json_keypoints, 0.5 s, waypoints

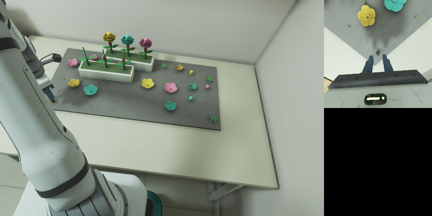R 447 305 65, 0 0 -100, -65 -76 0, 27. Base. Camera 13 -130 738, 54 -2 -84, 9 -99 8
{"arm": {"points": [447.6, 304.9, 184.6, 462.7, 322.9, 64.6, 432.2, 287.2, 64.6]}, "base": [0.0, 0.0, 0.000]}

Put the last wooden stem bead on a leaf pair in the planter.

{"arm": {"points": [448.4, 305.3, 162.6, 463.5, 323.5, 42.6, 433.0, 287.8, 42.6]}, "base": [0.1, 0.0, 0.000]}
